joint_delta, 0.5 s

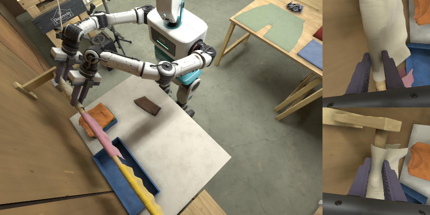R joints 100 22 -67 69 56 -87 -47, 712 -159 466, 71 -3 -70, -70 2 -71, 24. L joints 109 1 -82 49 66 -78 -43, 718 11 465, 71 -2 -71, -71 3 -71, 24. Torso joints 400. Base. Camera 640 562 1152, -26 -33 -91, -74 68 -4

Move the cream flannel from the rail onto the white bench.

R506503503511506484504497 L506507504520504486507497 B500500500
